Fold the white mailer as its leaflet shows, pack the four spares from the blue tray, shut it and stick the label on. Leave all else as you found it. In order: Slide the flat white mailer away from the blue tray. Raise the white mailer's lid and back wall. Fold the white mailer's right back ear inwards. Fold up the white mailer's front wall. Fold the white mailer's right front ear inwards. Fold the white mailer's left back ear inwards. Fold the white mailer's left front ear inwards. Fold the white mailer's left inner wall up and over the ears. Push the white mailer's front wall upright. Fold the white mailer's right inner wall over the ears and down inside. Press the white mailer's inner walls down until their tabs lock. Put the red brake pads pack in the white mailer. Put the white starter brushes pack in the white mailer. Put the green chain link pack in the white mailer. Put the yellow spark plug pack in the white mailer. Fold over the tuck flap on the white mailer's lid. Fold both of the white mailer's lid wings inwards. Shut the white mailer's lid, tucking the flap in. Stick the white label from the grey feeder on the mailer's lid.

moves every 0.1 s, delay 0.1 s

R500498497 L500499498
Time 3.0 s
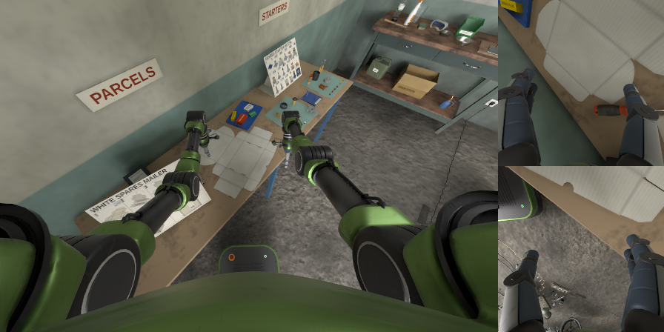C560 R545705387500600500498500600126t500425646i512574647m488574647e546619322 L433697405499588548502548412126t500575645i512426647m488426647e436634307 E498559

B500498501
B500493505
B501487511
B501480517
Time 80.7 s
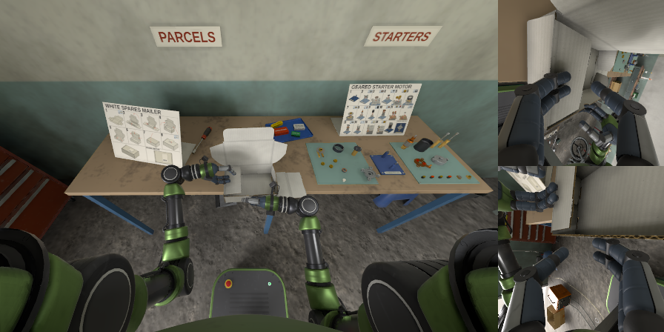C553 R494669330428558537568569523035t500473646i512525647m488526647e548660228 L471661357572565523564424512030t500524646i512477647m488477647e435660260 E500553

R509501492498501501500i500501500
R519500491496502503500 Lm500477501
R533498494492504505500
R545497498490506507500
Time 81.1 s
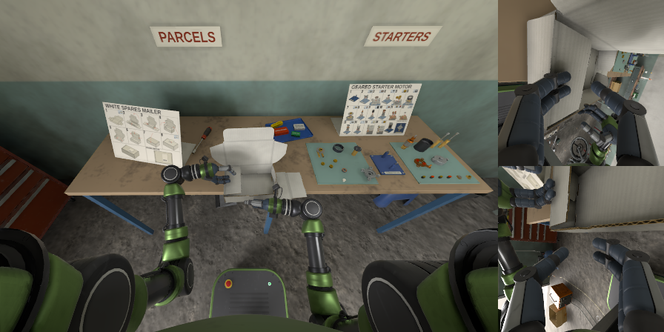C553 R497669327427558536567571521036t500473646i512525647m488526647e548659226 L471661357572565523564424512030t500524646i512477647m488478647e435660260 E500553

R554497502488507508500
R557499504487508508500
R559506504490509509500
R559514504493510511500
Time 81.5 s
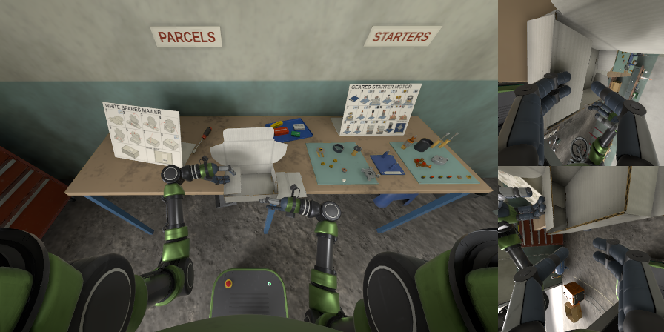C553 R514668327425556535561579506036t500473646i512526647m488526647e543659227 L471661357572565523564424512030t500524646i512477647m488478647e435660260 E500553

R559521503496511512500 Lm500476502
R559525504498512513500
R559526504499512513500
R560526504499512513500
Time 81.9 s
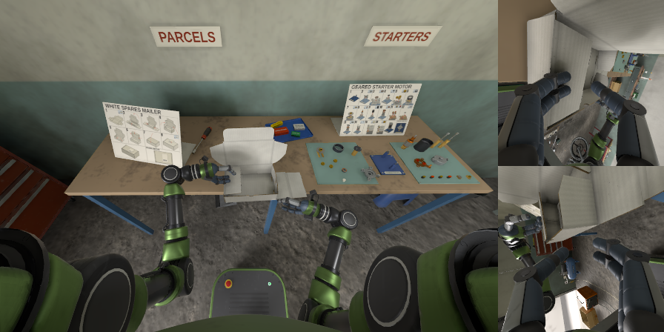C553 R536675329422545543548588495036t500473646i512526647m488526647e540660233 L471661357572565523564424512030t500524646i512477647m488478647e435660260 E500553

R560526503498512513500
R559526505498513513500
R553523515498513513500
R544519527498512513500
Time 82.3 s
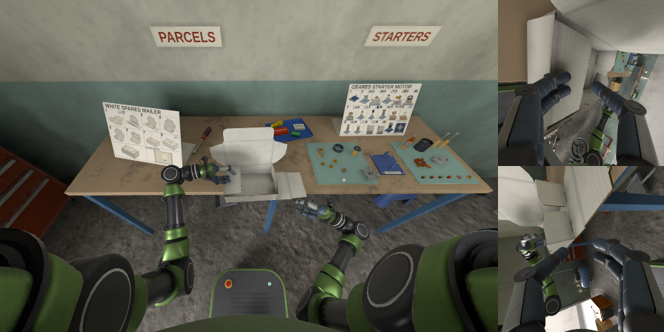C553 R555683331422534553533594488036t500473646i512526647m488526647e544661241 L471661357572565523564424512030t500524646i512477647m488478647e435660260 E500553

R529511533499510511500
R516505532499508508500
R506501522
R501499512499503502500
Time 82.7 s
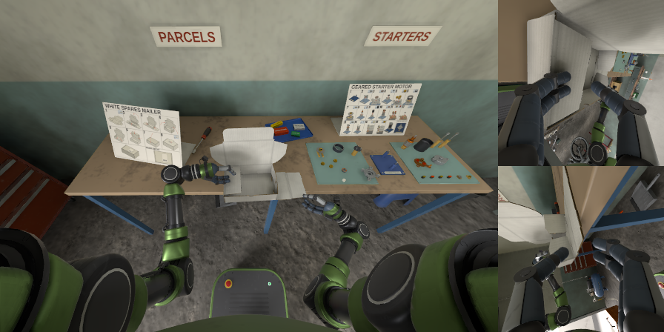C553 R562686340424527560522596484036t500473646i512526647m488526647e549661246 L471661357572565523564425512030t500524646i512477647m488477647e434660260 E500553

hold
hold
hold
R493499504
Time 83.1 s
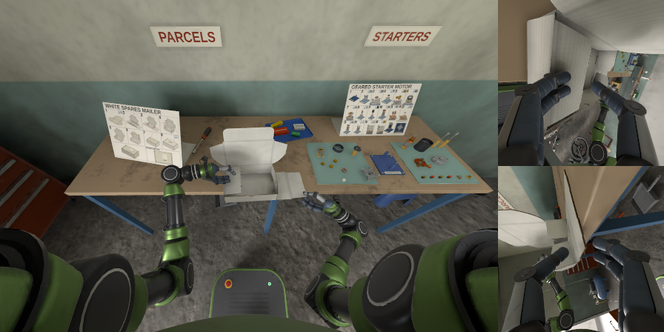C553 R562686342425526561520597483036t500473646i512526647m488526647e550661247 L471661357572565523564425512030t500524646i512477647m488477647e435660260 E500553

R487499507
R482498510
R481497510
R488489507500499500500
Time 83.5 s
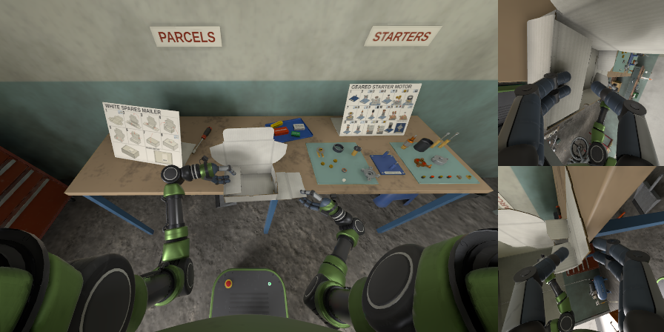C553 R559685344425526561520597483036t500473646i512526647m488526647e550661246 L471661357572565523564425512030t500524646i512477647m488477647e435660260 E500553

R496480504500498500500
R500469503500494500500 Lm500476503
R498461504500490500500
R492454506500487500500m500500499
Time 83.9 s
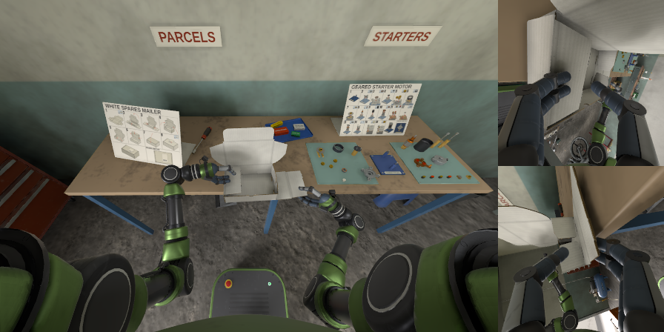C553 R557679346423526558521596484036t500473646i512526647m488527647e549661246 L471661357572565523564424512030t500524646i512477647m488477647e435660260 E500553

R486451509500485500500 Lm500477502
R477450512500484500500m500498499 L501509499m500478501
R469451515501484500500m500497499 Lm500479501
R460455518501484500500m500496499
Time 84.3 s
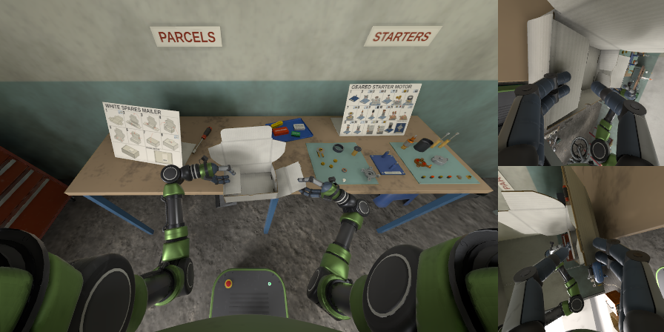C553 R552663349414527544524596487037t500473646i512526647m488529647e553661251 L471661357572566523565425512030t500524646i512477647m488476648e435660260 E500553

R453460520500484501500m500496499
R448469520500484501500 Lm500480501
R447479518500485500500t500501500m500499500
R453497516501489498500t500505498i500496499m500497499
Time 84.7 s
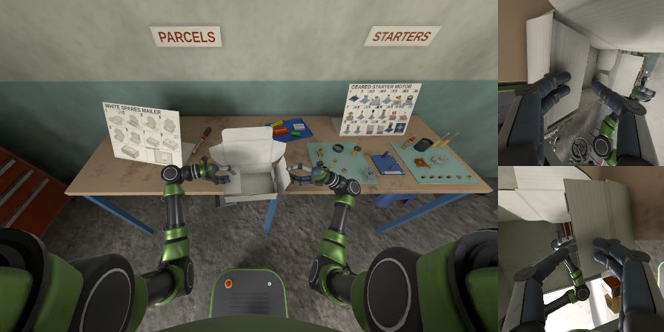C553 R534650355407527526526596493036t500473646i512526647m488527646e555659261 L471661357572566523565425513030t500524646i512477647m488477647e434660260 E500553

R463513512501493496500t500508498i500494499m500496500
R473523508501496494500t500508498i500494499m500495500
R482525504501497492500t500507499i500495499m500496500
R494522501502497492500t500496502i500502501m500501502 Lm500479501
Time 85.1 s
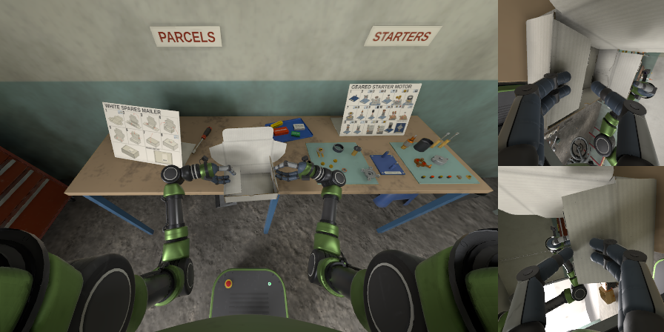C553 R525654358407531520530595495022t500481644i512520646m488520645e555659265 L471661357572565523565425513030t500524646i512477647m488477647e435660260 E500553

R505518500502498492500t500494502m500506503
R513517500502499492500m500510504
R516518500502500491500t500496500i500504500m500514503
R510520500502500488500t500496500i500504500m500516504
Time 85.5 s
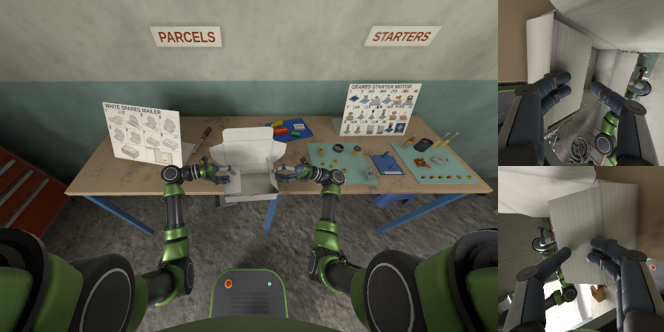C553 R527661359410540519540592498027t500476646i512523647m488517645e556658267 L471661357572565523564425512029t500524646i512477647m488478647e434660260 E500553

R502521499502501484500m500517503
R493515499503502480500t500495500i500504500m500507500
R487508498504502477500t500495500i500504500m500501499 Lm500478502
R485503498505502476500t500494500i500506500m500500499
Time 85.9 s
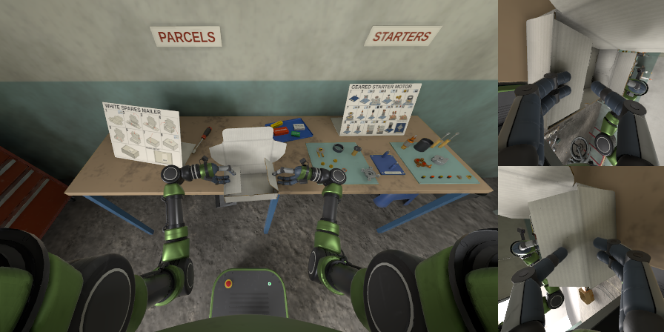C553 R527667358420556521557582500043t500469646i512528647m488532647e555659265 L471661357572565523565425513029t500524646i512477647m488478647e434660260 E500553

R486500498506502476500t500494500
R488500498506502476500
R490501498506502476500i500501500
R492502499505503476500
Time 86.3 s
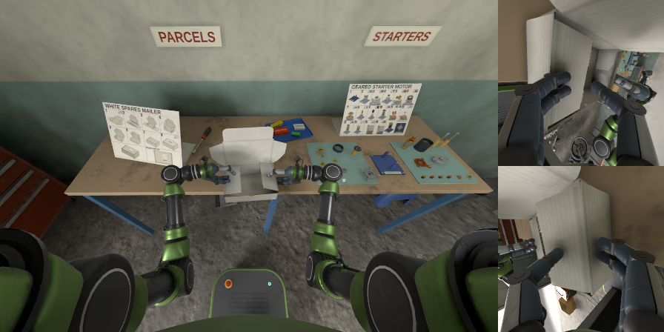C553 R524667358435572526575566503050t500464645i512532647m488532647e553659263 L471661357572565523564425513029t500524646i512477647m488478647e435660260 E500553

R493503499504505477500i500499500 Lm500477502
R493505500504504477500t500504499i500497499m500497499
R493508499504503477500t500508499i500494499m500495499
R494510499504501477500m500494499
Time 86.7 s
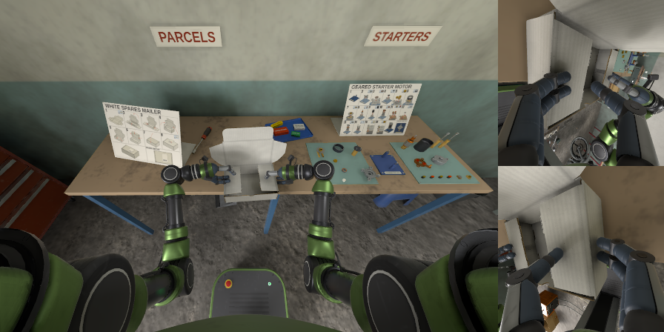C553 R522669358457585532590544502048t500465645i512530646m488531646e550660261 L471661357572565523564425512029t500524646i512477647m488478647e435660260 E500553

R495513499505500478500t500505500i500497500m500496500
R496517499505499478500t500505500i500498500m500495500
R496522499505500478500i500497500m500495500
R497526499505501478500t500503500i500496500m500494500
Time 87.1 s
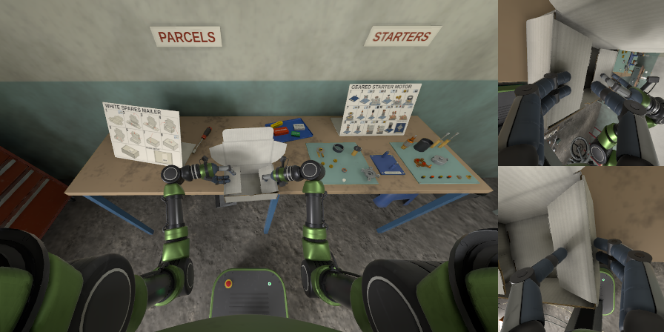C553 R521673358480591537598520504039t500471645i512526646m488528646e548660259 L471661357572565523564425512029t500524646i512477647m488478647e435660260 E500553

R498528499506502479500 Lm500476503
R499523499507501483500t500504499i500495499m500493499
R500517499507500487500t500505499i500494499m500493499
R502509499506499495500t500506499i500493499m500493499
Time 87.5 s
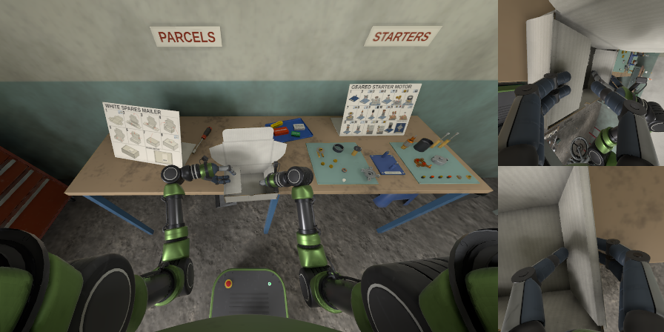C553 R521680358501590543600498503034t500474644i512524646m488525646e547661255 L471661357572565523564424512030t500524646i512477647m488477647e435660260 E500553

R503505499506499502500i500493499m500493499
R504502499506499509500t500505499i500492498m500492498
R505500498507500513500t500506499i500492498m500492498 Lm500477501
R505500498508500516500t500507498i500492498m500492498
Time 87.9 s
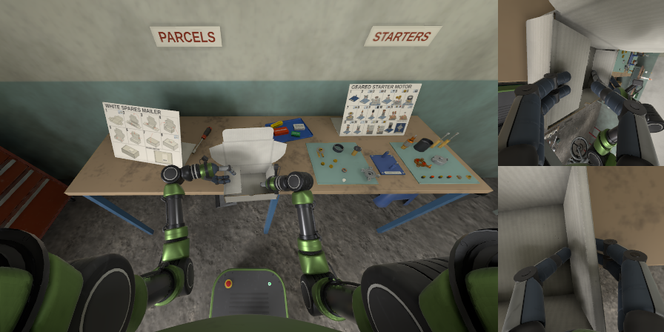C553 R522681358499587550600499503026t500477644i512520645m488521646e547661251 L471661357572565523564425512030t500524646i512477647m488477648e435660260 E500553

R505499498508501518500t500508498i500492498m500492498
R506500499508501518500t500508498i500492498m500492498 Lm500477501
R506499499507502517500t500509498m500491498
R505499500t500510497i500493498m500491498 Lm500477501
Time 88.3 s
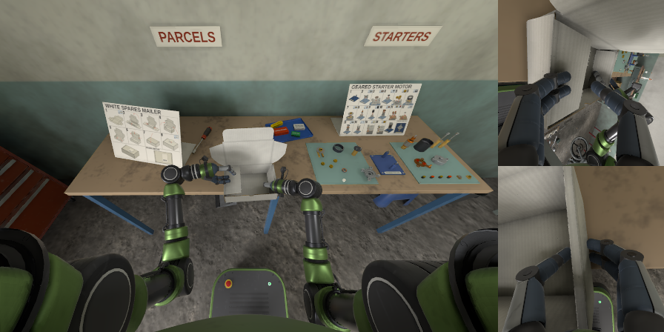C553 R524681357483580557598518504020t500479644i512515645m488518645e548661244 L471661357572565523564425512030t500524646i512477647m488478647e435660260 E500553

R503498500503501507500t500513496m500491498
R502498500501500503500t500515495i500494499m500491498
R501498500m500490497
Rt500516494i500493498m500489497
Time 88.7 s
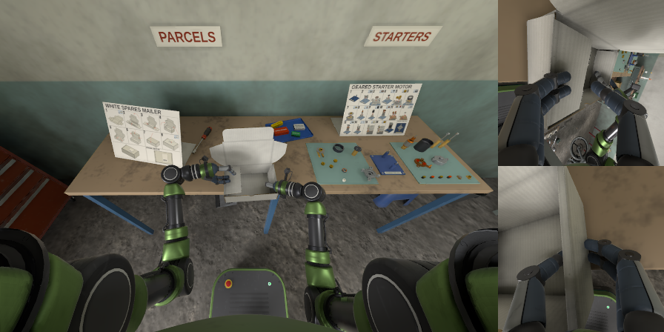C553 R525681357477577559597525503017t500481644i512513645m488516645e548661241 L471661357572565523564424512029t500524646i512477647m488478647e435660260 E500553

Rt500516494i500492497m500487496
Rt500516494i500491497m500487496
Rt500517493m500486495
R500499500t500517493i500490496m500485495
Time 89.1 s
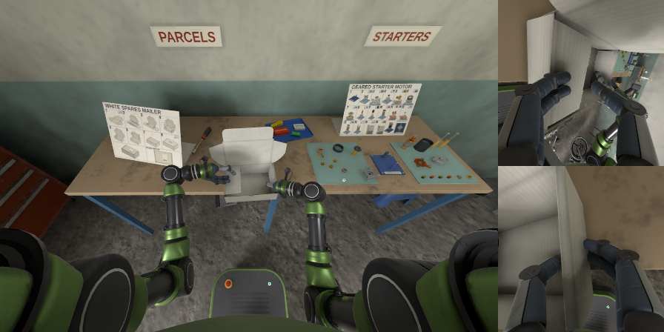C553 R525681358477577559597525504013t500483644i512511645m488515645e548661241 L471661357572565523564425512030t500524646i512477647m488478647e435660260 E500553

hold
Rt500517492i500489495m500484494
hold
hold
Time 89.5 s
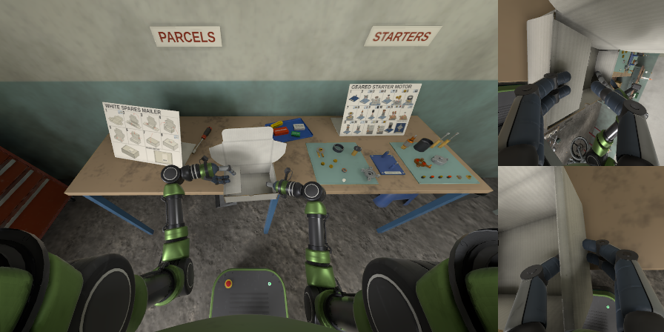C553 R525680358478577559597525503008t500486643i512510644m488514645e548661241 L471661357572565523564425512030t500524646i512477647m488477647e435660260 E500553

Rt500514494i500490496m500484494
hold
R499499500500500500500t500511495i500491497m500485495
R498500500501499493500t500509496i500492497m500486495 Lm500478502
R497502500501499486500t500508497i500494498m500489496
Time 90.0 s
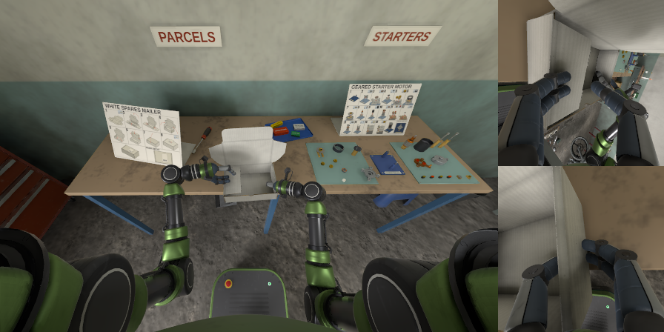C553 R525680358478577559597525503005t500488642i512509644m488513645e548661242 L471661357572566523565425512030t500524646i512477647m488477647e435660260 E500553

R496503500501498480500t500506498i500495498m500490497
R496503501501498478500t500504499i500496499m500492498
R496503501501498483500t500501499i500498499m500497499
Rt500499500i500499500m500501500
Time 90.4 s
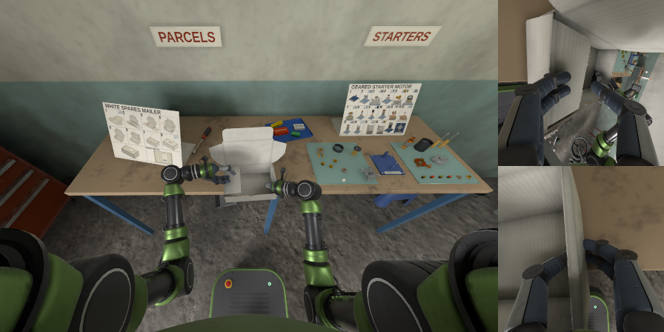C553 R524681358491580560600507505005t500489643i512510645m488512645e548661242 L471661357572565523565425512030t500524646i512477647m488477647e434660260 E500553

R498501500t500498500i500500499m500503500
Rt500496500i500501499m500504500
R499501500500500499500t500495500i500502499m500504500 Lm500479502
Rt500493501i500508500m500506500
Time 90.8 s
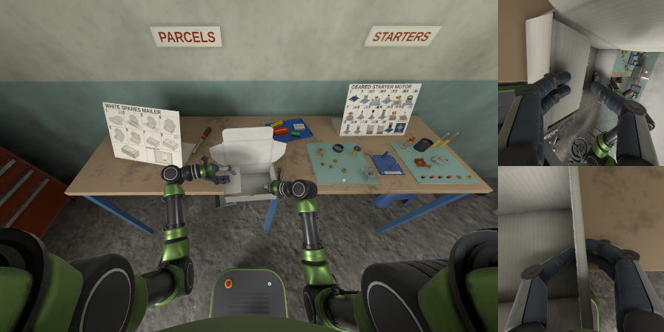C553 R524682358497580560600499506010t500486643i512513645m488514645e548661243 L471661357572565523564425512030t500524646i512477647m488477647e435660260 E500553

Rt500493502i500510501m500506501
Rm500505501
Rt500496502i500504501 Lm500478502
Ri500501501
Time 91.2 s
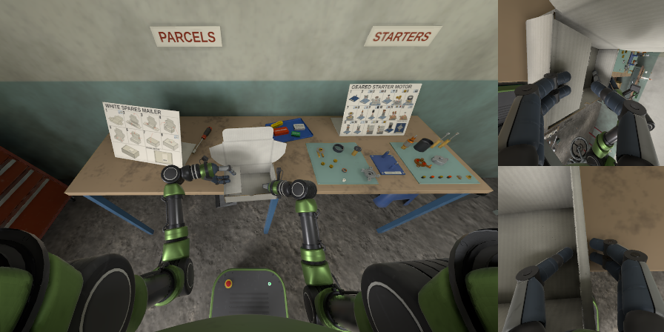C553 R524682358498580560600498506026t500479644i512522646m488521646e548661243 L471661357572565523564424512029t500524646i512477647m488478647e435660260 E500553

hold
hold
R501499500505499501500m500501500
R502499501510499502500
R502497500515499503500
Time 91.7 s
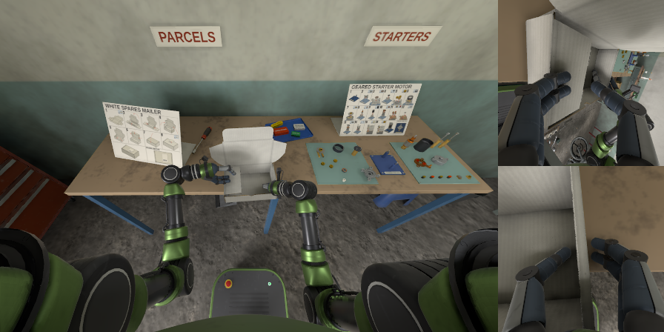C553 R524682358497578562600499506029t500476646i512523647m488522646e548661242 L471661357572565523564424512029t500524646i512477647m488478647e435660260 E500553

R502494502518499503500 Lt500499500i500502500m500489502
R500489515520500502500 L502508498500499502500i500501500m500491502
R498485531519500501500 L503508498500498506500
R495487542515500501500 L504507497501498509500
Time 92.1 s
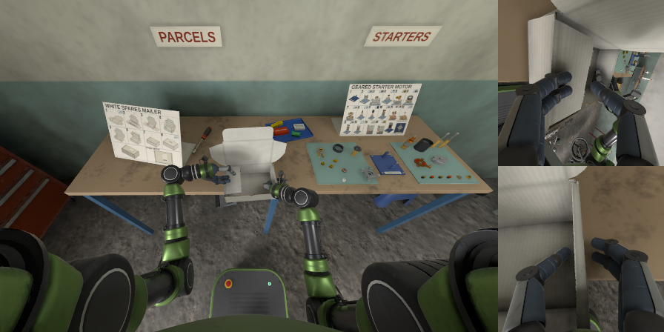C553 R525679361495564576600500507030t500476646i512523647m488523646e548661236 L471662357571567524566426513027t500523645i512478647m488480646e435660260 E500553

R495491543511500501500 L504507497501498511500i500501500m500494502
R496500531 L505507496501499515500t500499500m500494501
R498507517 L505507496501501519500m500496501
R498512506 L505506496501502523500t500496499i500503499m500501500
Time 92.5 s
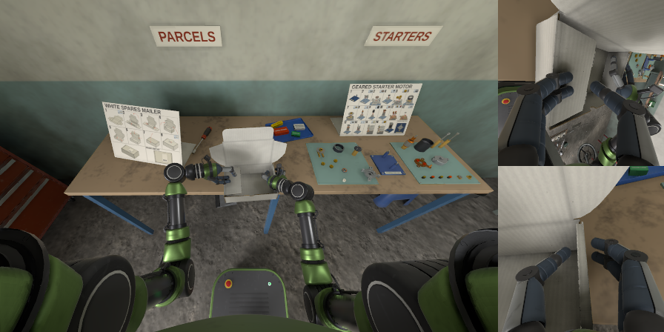C553 R523677373494555583600500507030t500476646i512523647m488523646e548661242 L472663356559576525576437513024t500522645i512480647m488482646e436660259 E500553

R499514501 L504506497501502524500t500499500i500501500m500497501
R499514500 L504505497502501525500t500497499i500503499m500499500
L503505499502501525500t500494498i500505499m500501500
R501509500 L502505499503501525500t500491497i500507498m500503500
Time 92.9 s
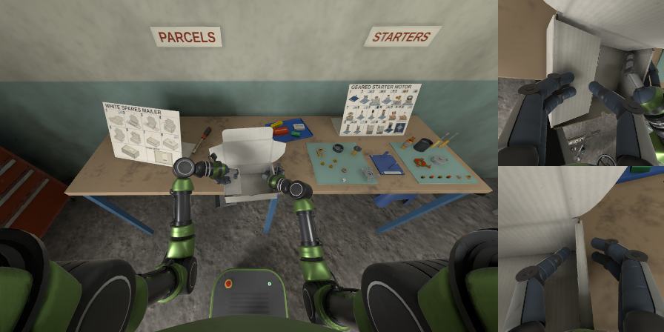C553 R523678375494556582600500507030t500476646i512523647m488523646e548661245 L473665356537589526591459510018t500520645i512482646m488486644e437660262 E500553

R501505500t500504500i500496500m500497500 L502505499503500525500
R502502500t500505500i500495500m500491500 L502504499504500525500t500493498i500506498m500502500
R502501500t500505500i500495500m500496500 L502504499504499524500t500496499i500504499m500500501
R502501500t500505500i500495500m500496500 L501502499504499523500t500500501i500500501m500497502
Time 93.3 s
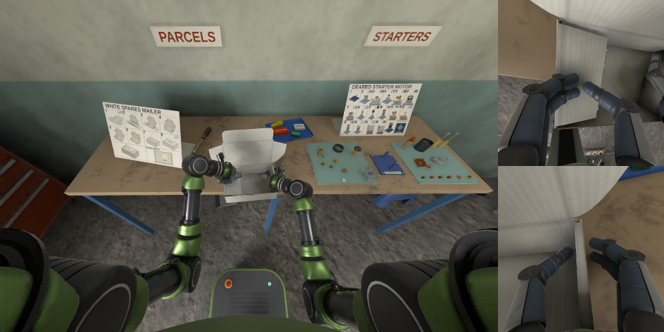C553 R523678375494557582600500507022t500480646i512520647m488518646e548661245 L473666355511595529599486509002t500510642i512490644m488492643e440659264 E500553

Rt500505500i500495500m500496500 L500499499503499521500t500508503i500493502m500490503
Rt500502499i500498499m500498499 L500497498502498519500t500514503i500487502m500484504
Rt500508497i500494498m500494498 L499497498501497517500t500509502i500492502m500487504
Rt500502500i500499500m500499500 L498498498501496513500t500511501i500489501m500480503
